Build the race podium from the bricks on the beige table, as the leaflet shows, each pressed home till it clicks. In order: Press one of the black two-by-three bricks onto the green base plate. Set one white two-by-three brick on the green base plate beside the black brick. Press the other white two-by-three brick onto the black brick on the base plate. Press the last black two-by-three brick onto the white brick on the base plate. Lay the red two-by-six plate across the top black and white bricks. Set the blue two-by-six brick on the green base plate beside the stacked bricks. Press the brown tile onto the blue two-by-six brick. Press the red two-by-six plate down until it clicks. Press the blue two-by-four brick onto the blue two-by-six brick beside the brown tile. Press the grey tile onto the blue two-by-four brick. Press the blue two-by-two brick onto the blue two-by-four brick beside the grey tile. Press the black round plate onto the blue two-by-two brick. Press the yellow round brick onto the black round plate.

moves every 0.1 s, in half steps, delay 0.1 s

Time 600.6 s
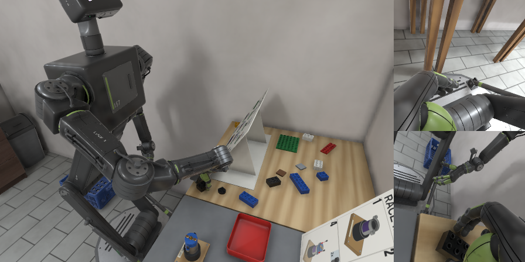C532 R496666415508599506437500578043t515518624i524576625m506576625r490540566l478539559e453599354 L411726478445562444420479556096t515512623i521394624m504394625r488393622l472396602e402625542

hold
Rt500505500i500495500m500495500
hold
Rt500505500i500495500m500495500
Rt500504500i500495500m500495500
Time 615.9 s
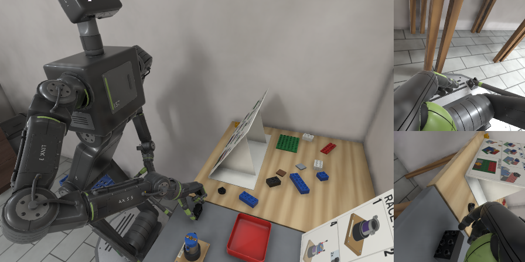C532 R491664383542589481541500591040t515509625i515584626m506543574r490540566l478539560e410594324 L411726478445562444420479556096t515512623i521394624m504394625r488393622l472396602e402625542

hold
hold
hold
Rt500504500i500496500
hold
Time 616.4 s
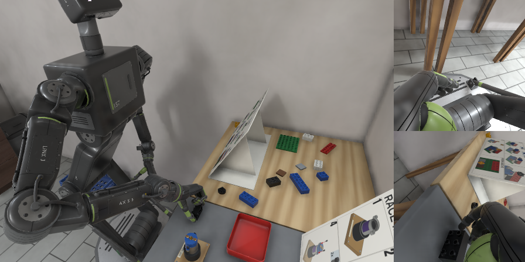C532 R491666383542588481541500591040t515509625i515584626m506543574r490540566l478539560e410595324 L411726478445562444420479556096t515512623i521394624m504394625r488393622l472396602e402625542

Ri500495500
Rt500503500i500495500
Rt500503500i500495500
Rt500504500i500495500
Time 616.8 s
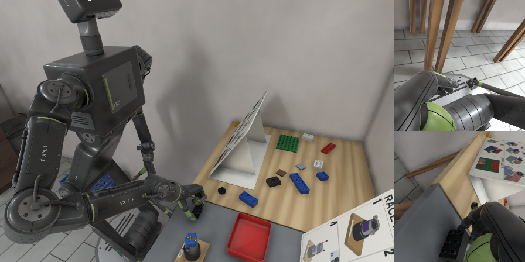C532 R491666383542588481541500591032t515513625i515578626m506543574r490540566l478539560e410595324 L411726478445562444420479556096t515512623i521394624m504394625r488393622l472396602e402625542

Rt500504500i500495500
Rt500500499i500499500
Rt500505499i500494499m500500499r500500499
Rt501511499i501489498m500500497r500500497l501501498
Rt501515498i502485497
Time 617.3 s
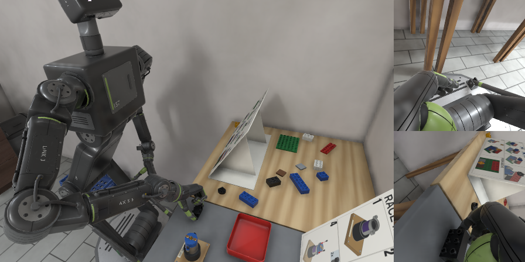C532 R491666383542588481541500591029t515515624i515575626m507543574r490540566l478539560e410595324 L411726478445562444420479556096t515512623i521394624m504394625r488393622l472396602e402625542

Rm500500497r500500497l501501497
R502492499501500502500t501516498i502484497m500500497r500500497
R504480499503500507500m500500497r500500497l500500498
R506478500508500516500m500500497r500500497l500500498
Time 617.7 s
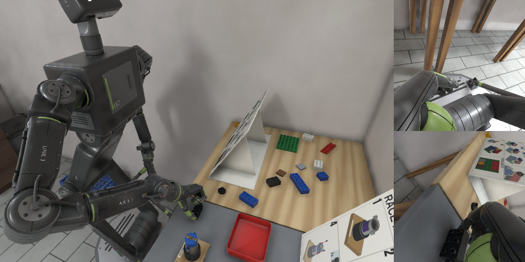C532 R491665382542589481541500591027t515516624i516574625m507544570r490540562l479540556e410595324 L411726478445562444420479556096t515512623i521394624m504394625r488393622l472396602e402625542

R508486499512500526500i501485497m500500497r500500497l500500498
R511494496514500533500
R514496497517500541500m500500497r500501497l500501498e544488509
R514498497519500546500
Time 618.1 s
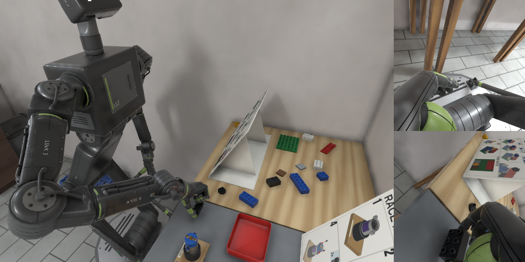C532 R492663382526596488541500591027t515516625i515574625m507544567r490540559l479540554e417588323 L411726478445562444420479556096t515512623i521394624m504394625r488393622l472396602e402625542

R514498497521500550500
R516498496523500549500m500501498r500501499l500501498
R516498498523500549500
R513500500520500548500
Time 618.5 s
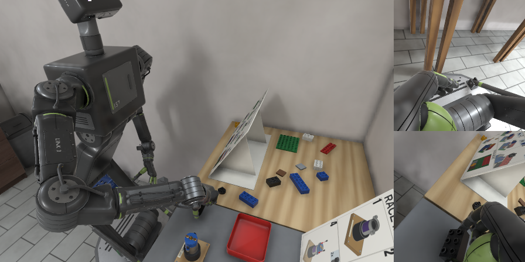C532 R494662382492600503541500591027t515516625i515574625m507544564r490541557l478541552e427590328 L411726478445562445420479556096t515512623i521394624m504394625r488393622l472396602e402625542

R513502500519502544500m500501499r499501499
R510508498515502535500
R506518498508500522500
R500522500504500511500
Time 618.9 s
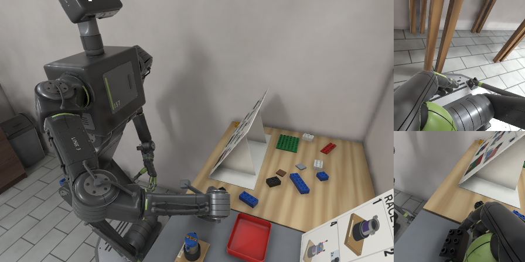C532 R496663382462591518541500591028t515516625i515574625m507545563r490542556l478542551e439595337 L411726478445562444420479556096t515512623i521394624m504394625r488393622l472396602e402625542

R498514501
R500506500
R502504499
R502504499
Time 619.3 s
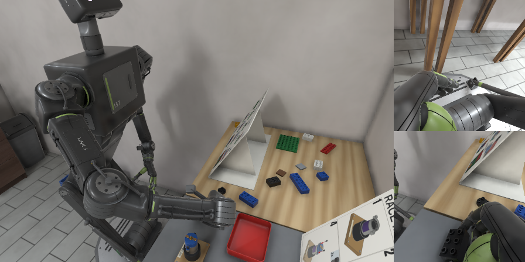C532 R496666382457588520541500591028t515516625i515574625m507545562r490542556l478542551e441597340 L411726478445562444420479556096t515512623i521394624m504394625r488393622l472396602e402625542

R504504499
R504506499
R504506499
R502506499
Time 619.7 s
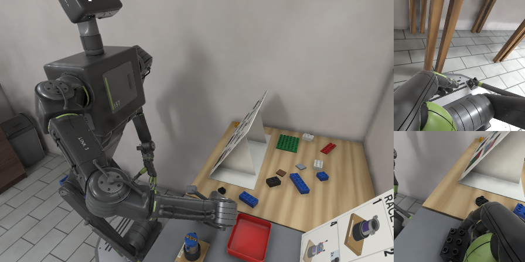C532 R497667382457588519541500591028t516516625i515574625m507545562r490542556l478542551e442598341 L411726478445562444420479556096t515512623i521394624m504394625r488393622l472396602e402625542

Rt499515497r500501500
hold
hold
Rt499508499i500493499
Rt500501500i500501500r500499500
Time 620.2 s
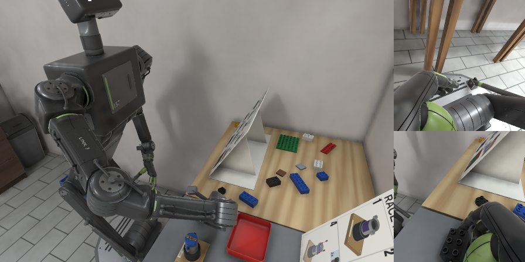C532 R497667382457588520541500591028t516516624i516573625m507545562r490543556l478542551e443598342 L411726478445562444420479556096t515512623i521394624m504394625r488393622l472396602e402625542

Rt500498500i500503500
Rt500496500i500505500
Rt499492500i499511500m500499503r500499502l500499501
Rt498492500i499512500m500499506l501497503
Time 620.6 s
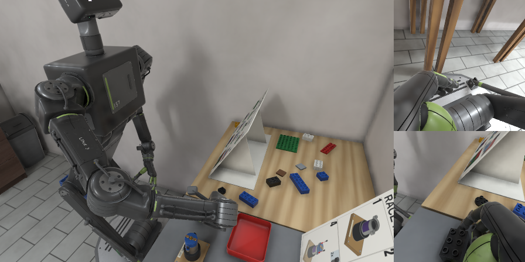C532 R497667382457588520541500591032t517513624i516575625m507545563r490542556l478542551e443598342 L411726478445562444420479556096t515512623i521394624m504394625r488393622l472396602e402625542

Rt498493500i499513500r500499506l500499504
Rt498496500i499510500m500500506r500499504l500499503
Rt497497500m500500505l500501504
Rt497500500i499503500m500499505r500500505l501499505
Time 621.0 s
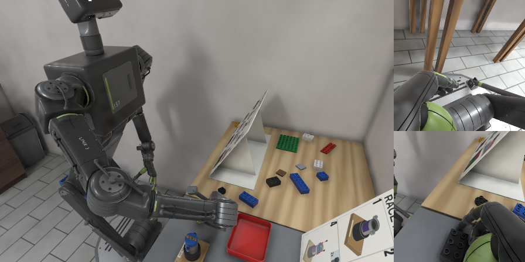C532 R497667382457588520541500591044t517507624i515588625m507544570r490540561l478540555e443598342 L411726478445562444420479556096t515512623i521394624m504394625r488393622l472396602e402625542

Rt499506500i500494500r500500504
Rt499512500i500487500m500500499r500501501l501500500
Rt500517499i501482499m500500497r500500497l501500497
Rt499515499r500500497
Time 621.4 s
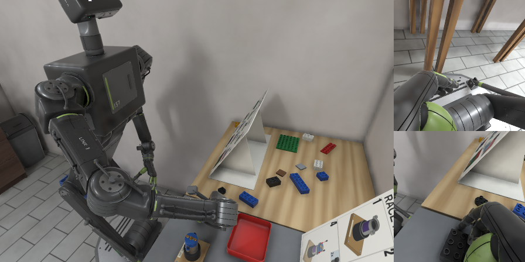C532 R497667382457588520541500591035t517512625i516582625m507544572r490541564l479539558e443598342 L411726478445562444420479556096t515512623i521394624m504394625r488393622l472396602e402625542

R497492499495500493500t499506499i500494499m500500497r500500497l501500498e492486484
R496470500491500482500t498501500i499500500m500500497r500500497l501500498e475468460
R496450500488500473500t499498500i499502500m500500497r500501498l500501498
R494444500487500471500m500500501r500501501l500501500
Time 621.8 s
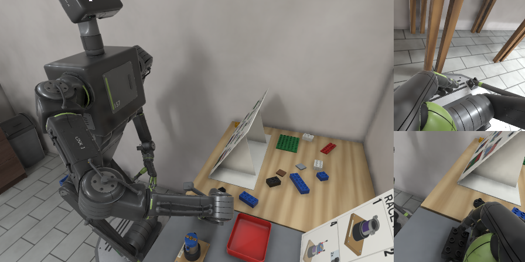C532 R497663382465592515541500591028t515517624i515577625m507544569r490540560l479539555e440595338 L411726478445562444420479556096t515512623i521394624m504394625r488393622l472396602e402625542

R494456502491500476500m500500503r500500503l500500502
R499478503t500494500i500505500m500500504r500500504l500499503
Rl500499503
Rt500494500i500505500m500500503r500500502
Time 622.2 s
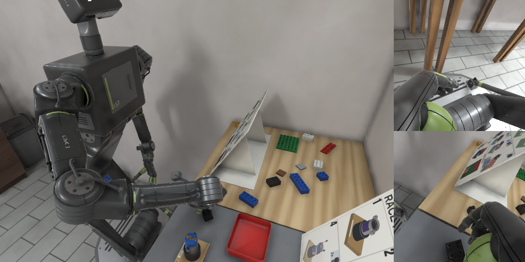C532 R497656382478597510541500591034t515513624i515581625m507544571r490541563l479539557e433589330 L411726478445562444420479556096t515512623i521394624m504394625r488393622l472396602e402625542

Rr500500502l500500502
Rt500499500
R498498501
R496498501
hold
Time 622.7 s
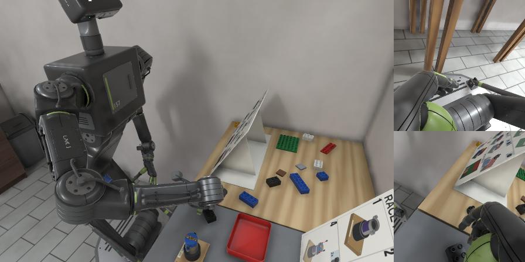C532 R497656382478597510541500591039t515509624i515584625m507544574r490541566l479539559e433589331 L411726478445562444420479556096t515512623i521394624m504394625r488393622l472396602e402625542

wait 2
Rt500499500i500501500m500500501
Rt500495501i502506501m499501511
Rt500488501i505514501m498513534
Rt500487500i507515500m499544547
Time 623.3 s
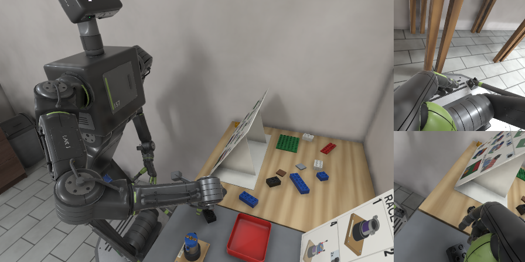C532 R497656382478597510541500591041t515508625i515586625m506543577r490541566l479539559e433589330 L411726478445562444420479556096t515512623i521394624m504394625r488393622l472396602e402625542

Rt500485498i506513498m501557538
Rt500489498i504508499m502550517
Ri502505499m501522502
Rm500509499
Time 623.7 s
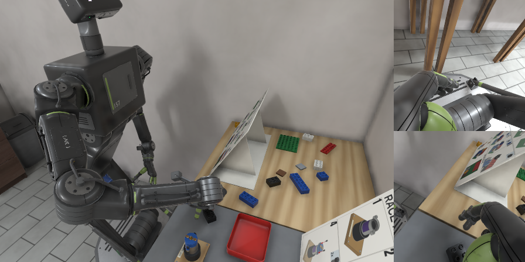C532 R497656382478597510541500591094t515491624i523603625m506597626r490541566l479539559e433589330 L411726478445562444420479556096t515512623i521394624m504394625r488393622l472396602e402625542

hold
R500496500499506498500t500511501i500488501m500489500
R502492499499514496500t500516501
R504492499495528493500t500514501i500488500m500488500
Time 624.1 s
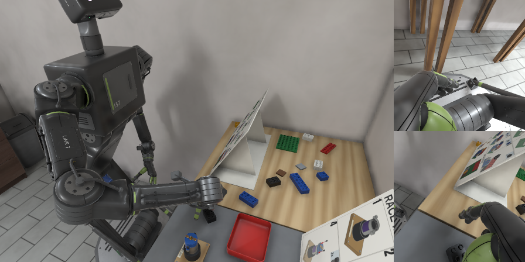C532 R497656382478597510543500590096t515490624i523603625m506603625r490541566l479539559e433589330 L411726478445562444420479556096t515512623i521394624m504394625r488393622l472396602e402625542

R507492497491542488500t500512500i500489500m500488500
R507492495489550487500t500513500i500488500m500488500
R507490497489548489500t500513500i500488500m500488500e475468479
R508492499492542490500t500501500i501500500m500499500
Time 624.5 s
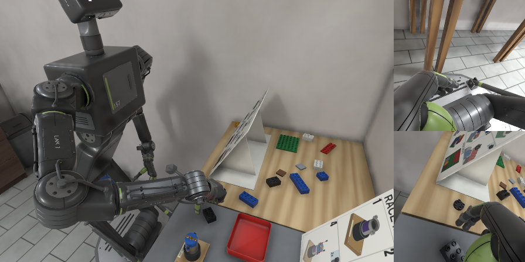C532 R498655381488599509566501575061t515509625i523586626m506585625r490541566l479539559e426585326 L411726478445562444420479556096t515512623i521394624m504394625r488393622l472396602e402625542

R507492502492538490500t500508499i500497500m500496499r500500499l500500499
R507494502491536493500t500502500i500495500m500496500r500500501l501500500
R508494499490538495500t500503500i500495500
R508502499490534495500t500502500i500499500m500499500r500500501l500500501
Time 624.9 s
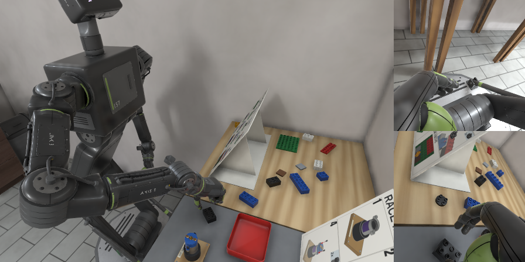C532 R500653381497600505585500553047t515517624i523580626m506579625r490541565l479539559e424581324 L411726478445562444420479556096t515512623i521394624m504394625r488393622l472396602e402625542

R506514500494524496500t501515498i500494499m500494499r500500498l500500498
R504518499497514497500t500499500i500499500m500499500r499500500l499500500
R502510499t500497500i500499500
Rr500500501l500500501
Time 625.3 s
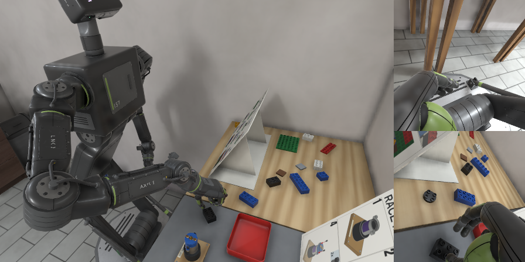C532 R501656380500600500593500536034t516525624i524574625m506574625r490541565l479539558e423585324 L411726478445562444420479556096t515512623i521394624m504394625r488393622l472396602e402625542

hold
hold
R501520497
R502540493
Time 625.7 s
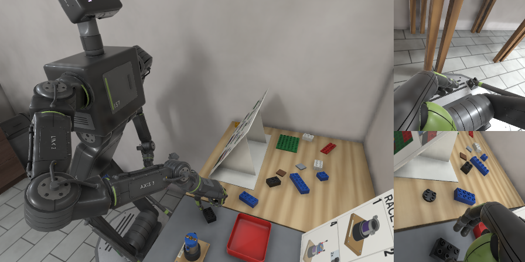C532 R502656380500600500593500536042t515518624i524576625m506576625r490541566l478539559e423586325 L411726478445562444420479556096t515512623i521394624m504394625r488393622l472396602e402625542

R500548494
R499540498
R500524500
hold
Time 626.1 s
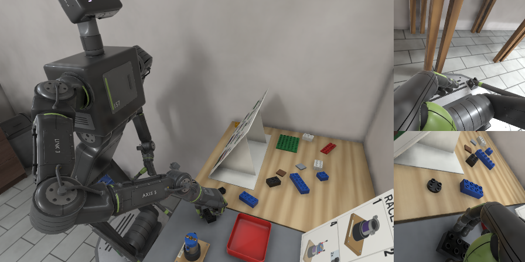C532 R502666379500600500593500536043t515518624i524576625m506576625r490541566l478539560e424590326 L411726478445562445420479556096t515512623i521394624m504394625r488393622l472396602e402625542

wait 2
Rt500505500i500495500m500495500
hold
Rt500505500i500495500m500495500
Rt500504500i500495500m500495500
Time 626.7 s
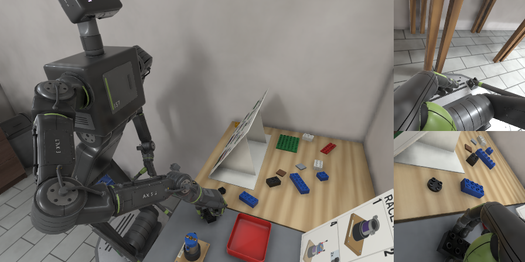C532 R502666379500600500593500536036t515521624i524572625m506572625r490541566l478539560e424590326 L411726478445562444420479556096t515512623i521394624m504394625r488393622l472396602e402625542

Rt500503500i500495500m500495500
Rt500503500i500495500m500495500
Rt500504499i500498499m500498499
Rt501517496i499493498m500494497r500500498l501500498
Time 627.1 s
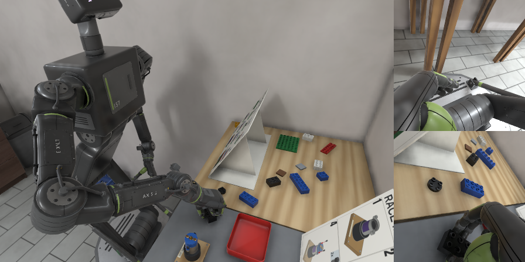C532 R502666379500600500593500536029t515523624i524567626m506567626r490541566l478539560e424590326 L411726478445562444420479556096t515512623i521394624m504394625r488393622l472396602e402625542

Rt502529491i498488496m500488495r500500497
Rt503532488i498485495m499486494l501500497
Ri498484495m499485494r500500497
Ri498483495m499484494r500500497l501500497
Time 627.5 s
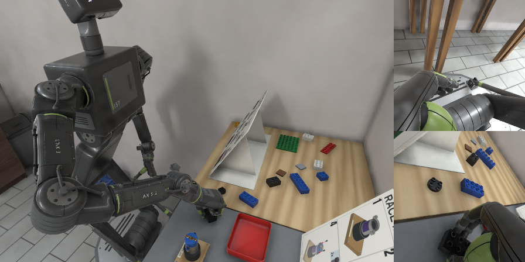C532 R502666379500600500593500536026t515526624i523567625m506567625r490540564l479539557e424590326 L411726478445562444420479556096t515512623i521394624m504394625r488393622l472396602e402625542

Rt503530489r500500497
Rr500500497l500500498
Rr500500497l500500498
hold
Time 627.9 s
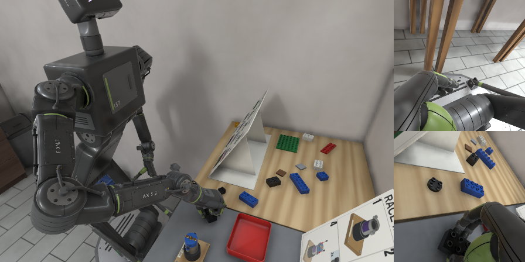C532 R502666379500600500593500536025t515526624i523567625m506567625r490540560l479539554e424590326 L411726478445562444420479556096t515512623i521394624m504394625r488393622l472396602e402625542

Rr500501498l500501498
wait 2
R502476499r499501499l500501499
R501452497500498500500e500468489
R495424487500496500500
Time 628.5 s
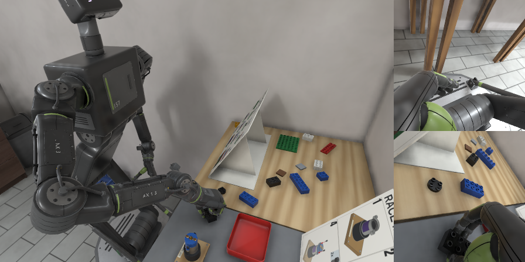C532 R502664379500600500593500536025t515526624i523567625m506567625r490541557l479540552e424590326 L411726478445562444420479556096t515512623i521394624m504394625r488393622l472396602e402625542

R485410471498492501500r500501499l500501499
R474412448500486500500
R465424428501480502500
R460432415501478502500
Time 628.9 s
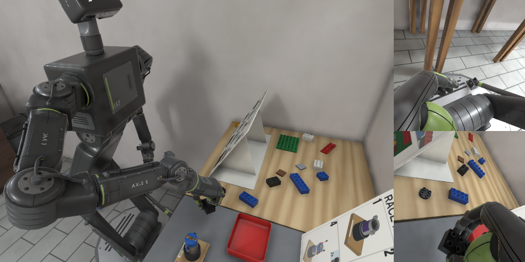C532 R499647373500600500591500542025t515526624i523567625m506567625r490542556l478542551e418578321 L411726478445562444420479556096t515512623i521394624m504394625r488393622l472396602e402625542

R458436415501478502500
R460438417501478502500
R462440420500478500500
R470452437500482500500
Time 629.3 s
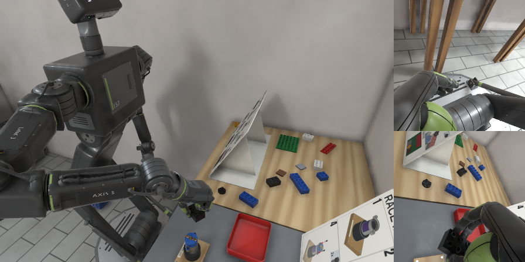C532 R490633355500600500583500556025t515526624i523567625m506567625r490542556l478542551e402570317 L411726478445562444420479556096t515512623i521394624m504394625r488393622l472396602e402625542

R479468456501488502500
R492482478
hold
hold
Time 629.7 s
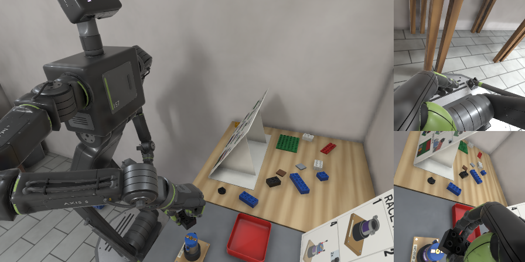C532 R485626345500600500577500563025t515526624i523567625m506567625r490542556l478542551e395568316 L410726478445562445420479556096t515512623i521394624m504394625r488393622l472396602e402625542

hold
hold
hold
B502502503
B508509511
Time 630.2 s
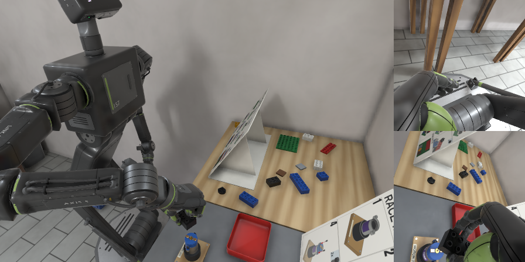C532 R485626345500600500578500563025t515526624i523567625m506567625r490542556l478542551e395568316 L411726478445562445420479556096t515512623i521394624m504394625r488393622l472396602e402625542

B517518523
B526527535
B533535545
B538541552
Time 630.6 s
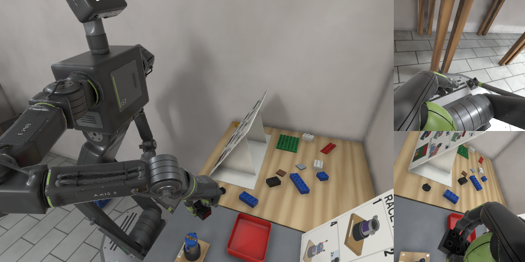C532 R499625355500600500573499568025t515526624i523567625m506567625r490542556l478542551e413568320 L417726483449563441416479551096t515512623i521394624m504394625r488393622l472396602e405625546

B541546557
B542547559
B542547559
B539544556
